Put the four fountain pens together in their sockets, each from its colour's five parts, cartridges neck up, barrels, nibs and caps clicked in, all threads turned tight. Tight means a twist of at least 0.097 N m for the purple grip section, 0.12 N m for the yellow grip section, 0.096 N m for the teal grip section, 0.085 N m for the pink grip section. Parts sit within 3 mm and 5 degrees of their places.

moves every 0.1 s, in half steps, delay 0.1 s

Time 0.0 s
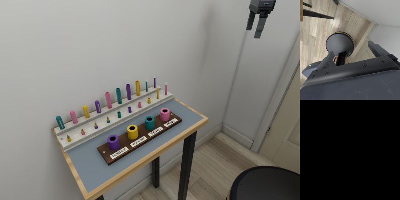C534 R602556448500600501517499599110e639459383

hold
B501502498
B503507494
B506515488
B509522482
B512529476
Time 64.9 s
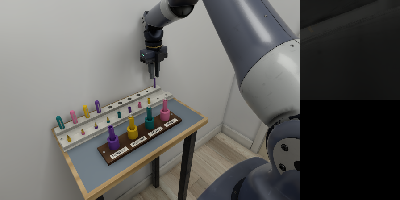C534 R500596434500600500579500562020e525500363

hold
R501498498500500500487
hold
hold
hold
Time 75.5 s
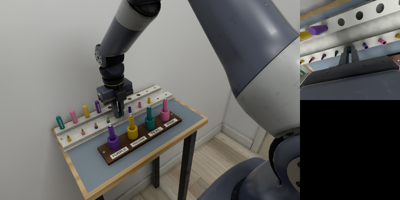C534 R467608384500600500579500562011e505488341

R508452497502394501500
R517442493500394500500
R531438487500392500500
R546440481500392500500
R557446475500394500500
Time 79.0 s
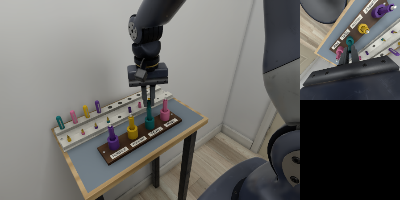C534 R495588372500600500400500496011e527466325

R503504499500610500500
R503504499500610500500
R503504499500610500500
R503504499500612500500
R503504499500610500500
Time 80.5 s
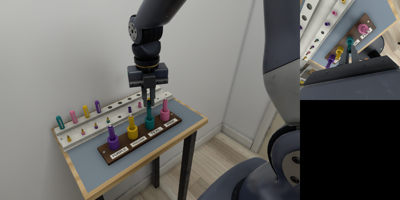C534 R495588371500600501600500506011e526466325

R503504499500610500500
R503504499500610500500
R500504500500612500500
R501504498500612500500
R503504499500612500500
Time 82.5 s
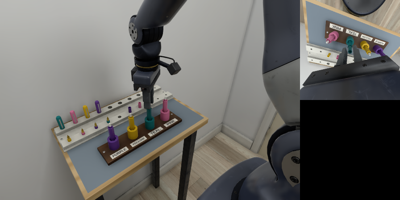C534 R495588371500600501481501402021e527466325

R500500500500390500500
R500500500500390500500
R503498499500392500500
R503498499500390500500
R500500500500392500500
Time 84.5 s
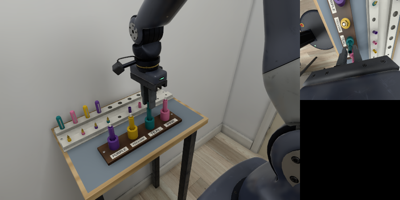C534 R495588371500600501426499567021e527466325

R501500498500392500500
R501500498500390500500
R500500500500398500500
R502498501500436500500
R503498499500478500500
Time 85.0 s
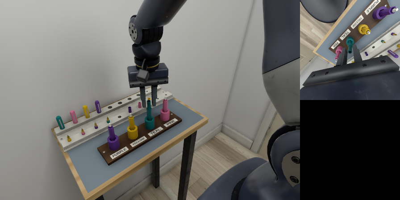C534 R495588372500600500404500473021e526466325

hold
R501500498500500500479
hold
hold
hold
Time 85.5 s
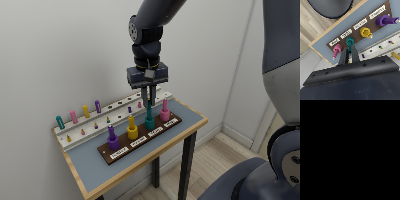C534 R495588371500600500407500463012e526466325

R502498501500508500500
R502500501500546500500
R502500501502588501500
R502500501502606501500
R502500501500610500500
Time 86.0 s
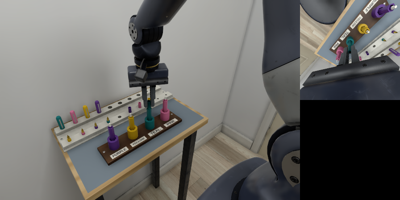C534 R495588371500600500400500497011e527466325

R502500501500610500500
R502500501500610500500
R502500501500608500500
R503500499501610498500
R503500499501610498500
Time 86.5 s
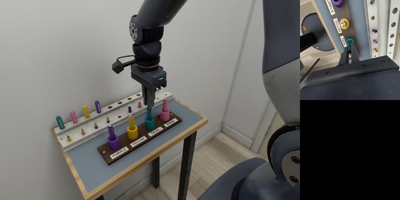C534 R495588372499600500447500585011e527466325

R503500499500610500500
R503500499500610500500
R503500499501608498500
R503500499501608498500
R503500499500610500500
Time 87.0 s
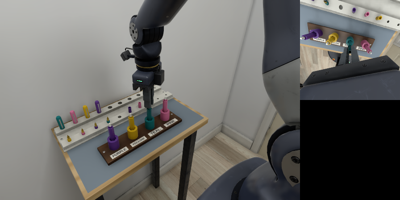C534 R495588372500600501546500589011e527466325

R503500499500610500500
R503500499498610499500
R501500498498608499500
R501500498500610500500
R501500498500610500500
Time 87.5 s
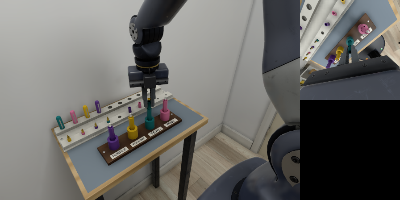C534 R495588372500600500600500505011e527466325

R503500499500608500500
R503500499500608500500
R503500499500610500500
R500500500500610500500
R500500500500610500500
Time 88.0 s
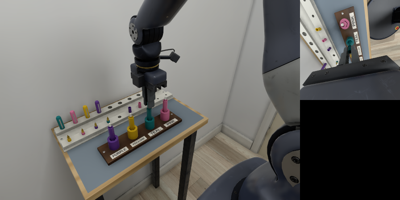C534 R495588372500600501555501416011e527466325

R500500500499608502500
R502500501499610502500
R502500501500610500500
R501500498500602500500
R501500498500564500500
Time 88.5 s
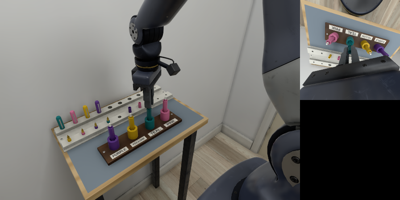C534 R495588372500600500456500410011e526466325

hold
R500500500500504500500
hold
hold
R502500501502500501510
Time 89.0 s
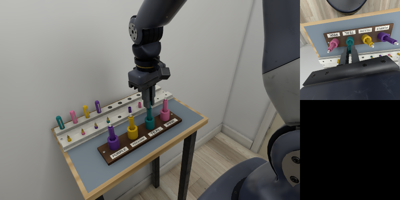C534 R495588371500600500432500427011e526466325

hold
hold
R501498498
R501498498500492500500
R501498498500452500500
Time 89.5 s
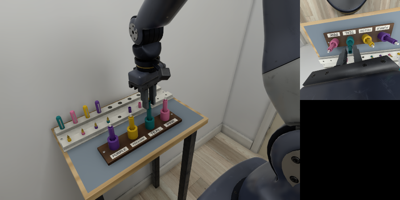C534 R495588372500600501432501427021e526466325

R502500501500412500500
R502500501500394500500
R501498498500392500500
R501498498500390500500
R503498499500390500500
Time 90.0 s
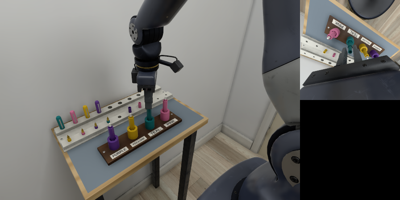C534 R495588372500600501502501400021e527466325

R502500501500392500500
R500500500500392500500
R500500500500390500500
R503498499500390500500
R503498499500392500500
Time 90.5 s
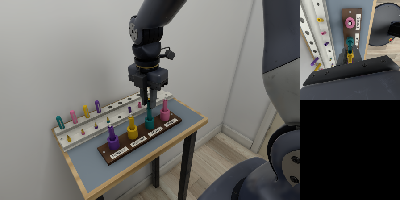C534 R495588372500600501587501451021e526466325

R501500498500390500500
R501500498500392500500
R502498501500390500500
R502498501500390500500
R501500498500390500500
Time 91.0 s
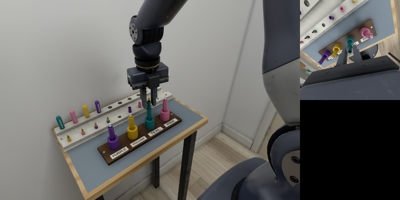C534 R495588372500600500587500550021e527466325

R501500498500390500500
R500500500500390500500
R502498501500392500500
R503498499500392500500
R503498499502390501500
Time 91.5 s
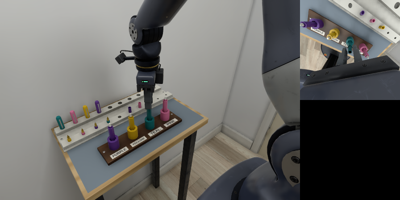C534 R495588372500600500501500600021e526466325

R501500498502390501500
R501500498500390500500
R500500500500392500500
R502498501500390500500
R503498499500390500500
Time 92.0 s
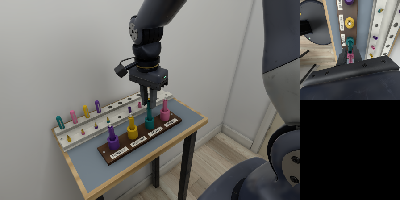C534 R495588371500600500414500551021e526466325

R503498499500392500500
R500500500500398500500
R500500500502438501500
R501500498502478501500
R503498499500496500500
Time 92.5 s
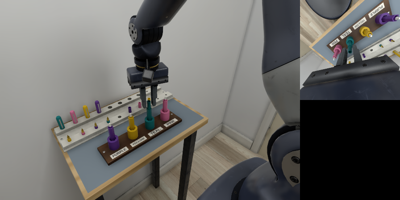C534 R495588372500600501406500465021e526466325

R502498501500500500479
hold
hold
hold
R501500498500508500500
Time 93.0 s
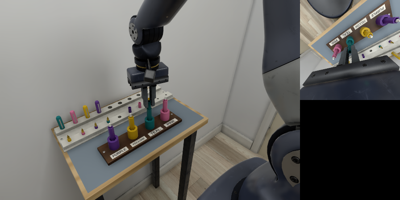C534 R495588372500600501407500463011e527466325

R501500498500546500500
R501500498500588500500
R501500498499606502500
R503500499499608502500
R502500501500608500500
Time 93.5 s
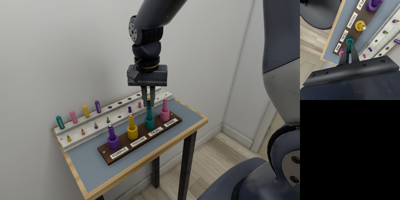C534 R495588372500600501402500518011e527466325

R500500500500608500500
R500500500500610500500
R500500500500610500500
R500500500499610502500
R502500501499610502500
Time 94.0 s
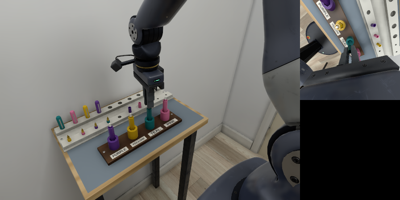C534 R495588372500600501465500594011e526466325

R502500501500610500500
R501500498500608500500
R501500498502610501500
R502500501500608500500
R502500501500610500500
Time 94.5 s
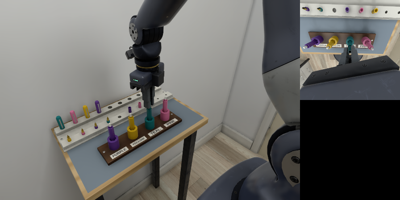C534 R495588371500600501564500577011e527466325

R502500501500610500500
R503500499500610500500
R503500499500610500500
R503500499501608498500
R502500501501608498500
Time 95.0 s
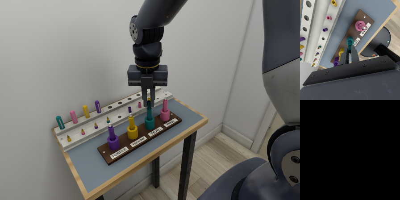C534 R495588372499600500599501484011e527466325

R502500501500610500500
R503500499500610500500
R503500499501608498500
R503500499501610498500
R503500499500610500500
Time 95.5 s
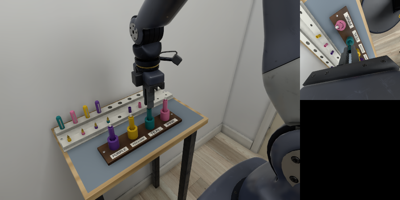C534 R495588372500600500536501407011e527466325

R503500499500608500500
R503500499500610500500
R501500498498602499500
R501500498498564499500
hold
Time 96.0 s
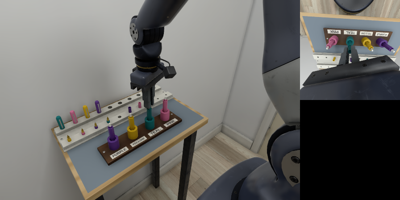C534 R495588372499600500440500420011e527466325

hold
R503500499500500500500
hold
R503500499500500500510
hold
hold
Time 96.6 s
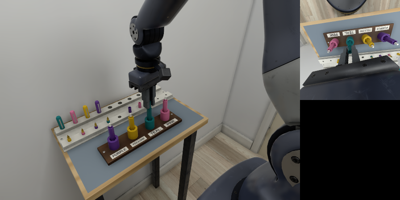C534 R495588371499600501432500426018e527466325

R500498500
R500498500500494500500
R500498500500458500500
R500500500500418500500
R500500500500402500500
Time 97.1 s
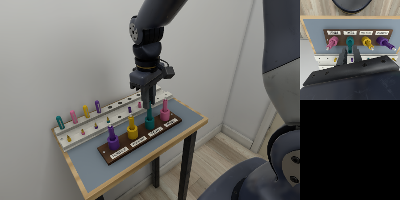C534 R495588372500600501451500413021e527466325

R503498499500402500500
R503498499500398500500
R503500499500400500500
R500500500500398500500
R500500500500400500500
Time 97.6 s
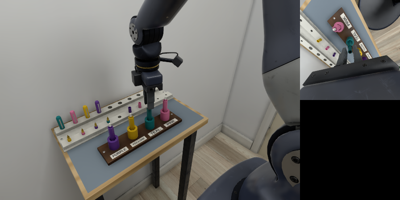C534 R495588372500600500542500409021e526466325

R503498499500400500500
R503498499500406500500
R501498498500442500500
R500500500
R502500501500498500500
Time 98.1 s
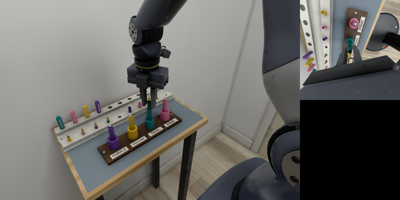C534 R495588371500600500592500461021e526466325

R503500499500500500480
hold
hold
hold
R500498500500508500500
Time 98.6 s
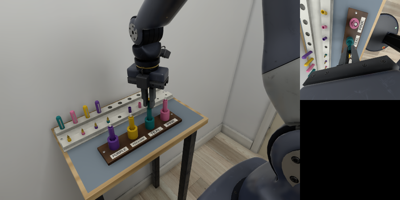C534 R495588372500600500592500462011e526467325

R500498500500542500500
R500500500500578500500
R503500499502596501500
R503500499502600501500
R502500501500598500500
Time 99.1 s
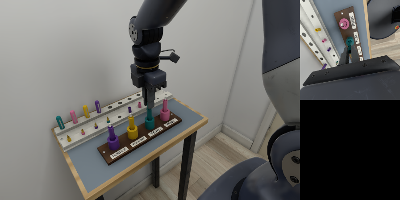C534 R495588371500600501555501416011e526467325

R500500500500596500500
R500500500500584500500
R503500499500564500500
R503500499500550500500
R503500499500536500500
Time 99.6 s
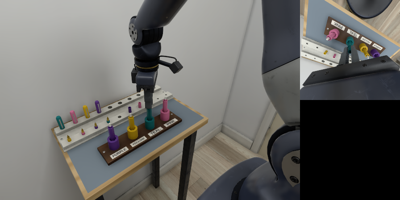C534 R495588372500600500482500402011e526467325

R502500501500520500500
hold
hold
R500500500502488501500
R500500500502478501500
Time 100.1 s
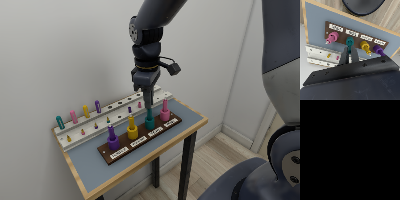C534 R495588371500600500471500404011e526467326

R500500500500484500500
hold
hold
R503500499500498500513
hold
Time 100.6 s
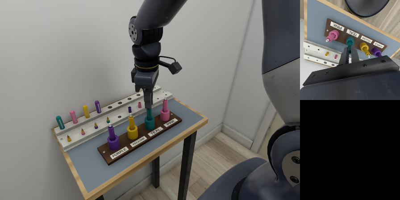C534 R495588372500600500480500402011e526467325

hold
R500498500
hold
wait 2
R503480499499454502500
R502458501499410502500
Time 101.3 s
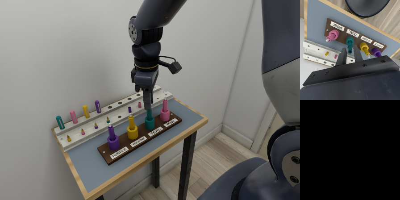C534 R495588372500600500480500402024e526467325

R495444513502396501500
R489446530502394501500
R483490552500392500500
R476542569500392500500
R473572571500394500500
